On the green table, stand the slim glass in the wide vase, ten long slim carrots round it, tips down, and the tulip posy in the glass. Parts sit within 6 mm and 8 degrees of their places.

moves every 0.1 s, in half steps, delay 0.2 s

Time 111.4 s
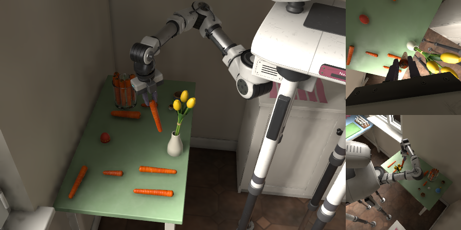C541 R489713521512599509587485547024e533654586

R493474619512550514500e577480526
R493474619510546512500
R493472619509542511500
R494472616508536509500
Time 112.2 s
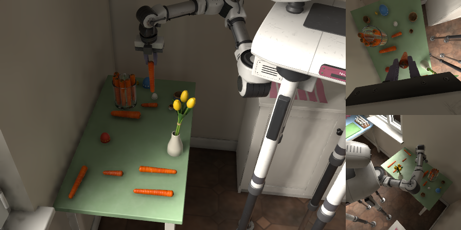C541 R486702571505598518599498484024e563647597

R499494524
hold
R500500500
hold
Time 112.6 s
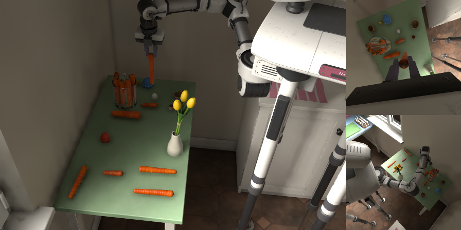C541 R485700580505598518598499481024e567647598

R497500503
R488500510
R477498525
R463498542501500502500
R452498554
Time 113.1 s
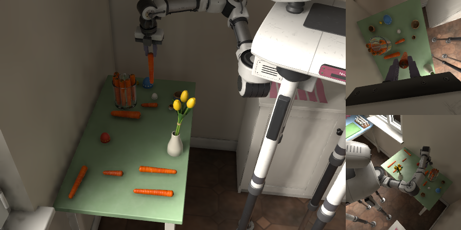C541 R484700581505598518598499482024e566647598

R443496562
R438496569
R438500572503500503500
R438502572
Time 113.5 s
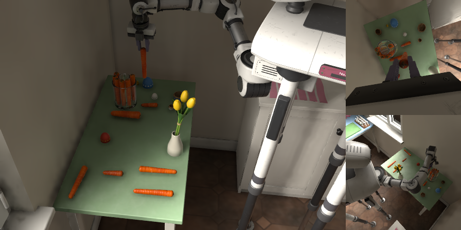C541 R474699592505598518598499481024e559649597

R444506564
R453512553
R469524534
R483534520
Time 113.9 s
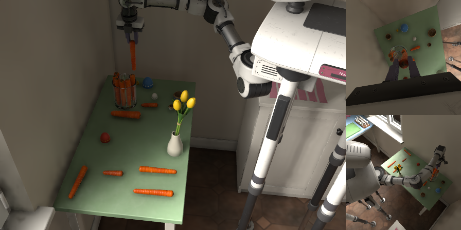C541 R461700606504598518598500481024e548653595

R492542509
R497554503
R499568498
R502580499e503542516
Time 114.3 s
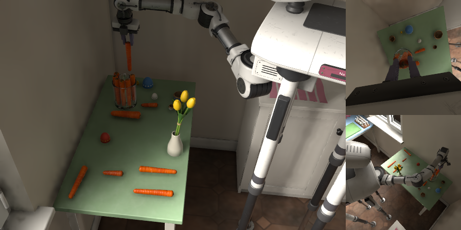C541 R456707612503598519598500481024e544657594

R500590500
R500592500
R502584499
R502572499
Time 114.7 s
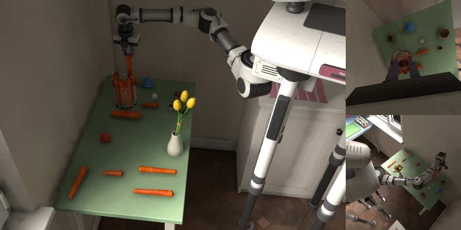C541 R456724611503598519598500481024e544665597

R500554500
R500540500
R500526500
R500518500
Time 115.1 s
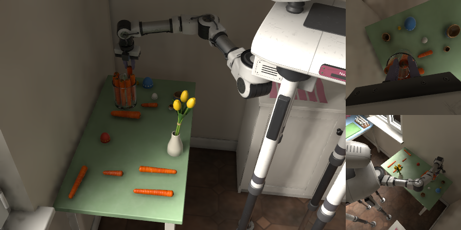C541 R456740611503598519598500481024e544673599

R500512500
R500512500501500502510
R500508500500498500507
hold
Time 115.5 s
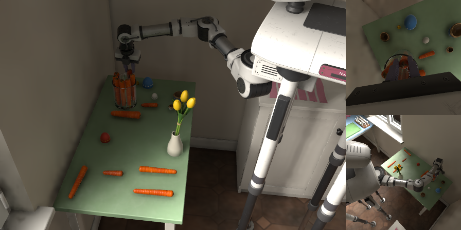C541 R456744611503598519598500481024e544675599

R499498498500500500500
hold
R500500500
hold
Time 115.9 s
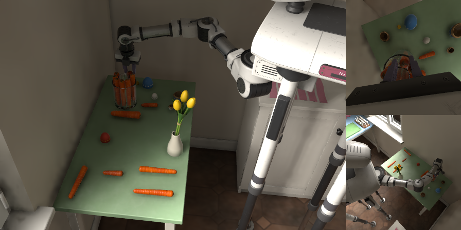C541 R456745611503598519598501482031e544676599

hold
hold
R500478500
R502458493500498500500
R506450461499490498500
